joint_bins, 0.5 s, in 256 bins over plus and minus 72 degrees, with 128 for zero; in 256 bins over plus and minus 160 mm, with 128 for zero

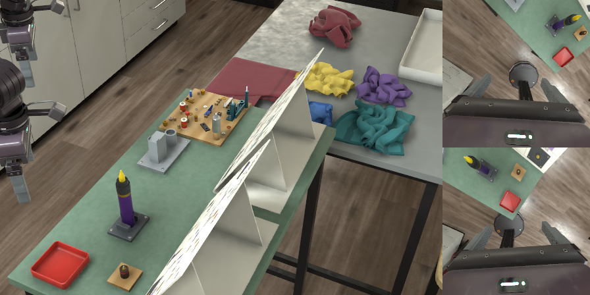R joints 152 21 -134 92 -78 56 144, 482 -168 326, 0 0 -100, 0 -100 0, 110. L joints 156 16 -138 87 -81 62 137, 482 170 363, 0 0 -100, 0 -100 0, 110. Torso joints 750. Base. Camera 684 -1021 1047, 16 76 -63, 98 -21 0

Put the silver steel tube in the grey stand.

128 128 128 128 128 128 128 255 128 128 128 128 128 128 128 255 128 177 230 115
